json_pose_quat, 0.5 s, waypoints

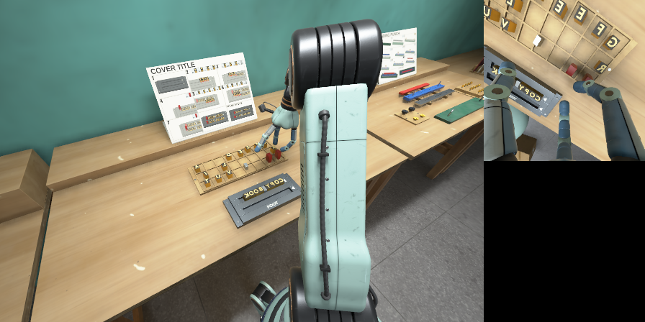R 287 -385 106, 7 19 -98, -35 -91 -20, 75, tips 0 -87 145, 21 12 146, -21 12 147. Base. Camera 27 145 577, 45 -57 -69, -78 -62 0
{"arm": {"position": [0.287, -0.385, 0.106], "rotation": [0.098, -0.978, 0.182, -0.016], "gripper": 0.075, "thumb": [0.000, -0.087, 0.145], "index": [0.021, 0.012, 0.146], "middle": [-0.021, 0.012, 0.147]}, "base": [0.000, 0.000, 0.000]}

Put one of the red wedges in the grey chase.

{"arm": {"position": [0.294, -0.425, 0.070], "rotation": [0.094, -0.976, 0.197, -0.023], "thumb": [0.000, -0.088, 0.145], "middle": [-0.022, 0.011, 0.147]}}
